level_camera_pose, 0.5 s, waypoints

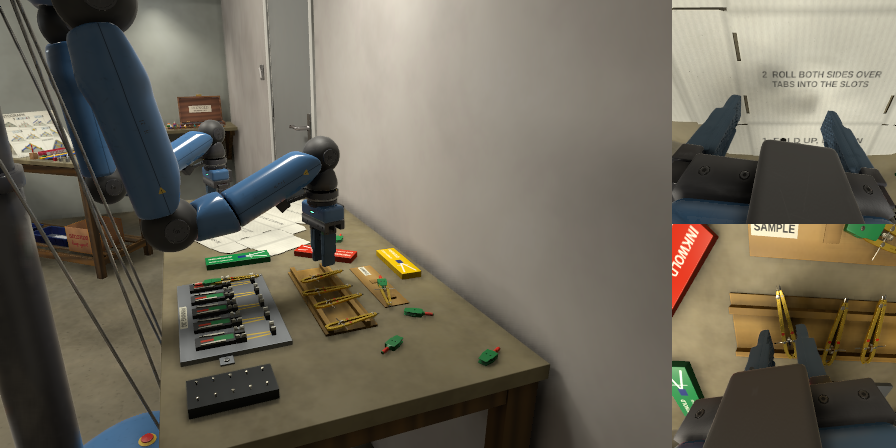R -33 382 930, 0 100 0, 55 0 -84, 28. L -358 384 1333, 0 100 0, 55 0 -83, 94. Base. Camera 441, 0 31 95, 100 2 0
R492595483500600500555500416028 L411596583500600500555500417094 B500500500

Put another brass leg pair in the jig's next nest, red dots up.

R492603483500600500555500416028 B500499500
